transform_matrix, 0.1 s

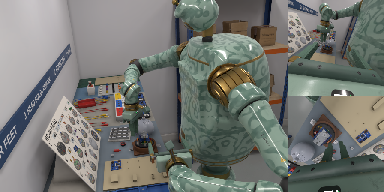R 345 -139 114, -1 0 -100, 53 85 0, 22. L 243 144 208, 2 -100 -1, -100 -2 0, 110. Base. Camera 380 923 718, -8 -92 -37, -99 11 -7
right matrix: -0.851 0.526 -0.010 0.345 0.526 0.851 0.003 -0.139 0.011 -0.003 -1.000 0.114; gripper: 0.022
left matrix: -0.003 -1.000 0.019 0.243 -0.005 -0.019 -1.000 0.144 1.000 -0.003 -0.005 0.208; gripper: 0.110
base: 0.000 0.000 0.000

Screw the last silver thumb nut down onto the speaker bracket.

right matrix: -0.995 0.100 -0.005 0.384 0.100 0.995 0.005 -0.135 0.006 0.004 -1.000 0.104
left matrix: -0.005 -1.000 0.020 0.243 -0.005 -0.020 -1.000 0.144 1.000 -0.005 -0.005 0.208
